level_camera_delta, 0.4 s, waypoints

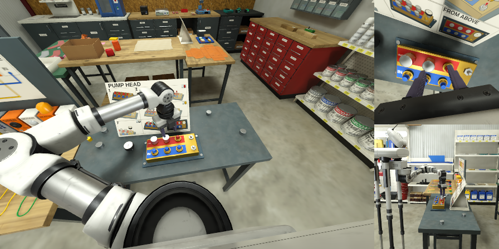R -87 484 367, 0 100 1, 80 0 60, 50. Base. Head -7 50. Camera 607, 0 76 65, 100 0 0

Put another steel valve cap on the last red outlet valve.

R584503543500436499500 B500499500
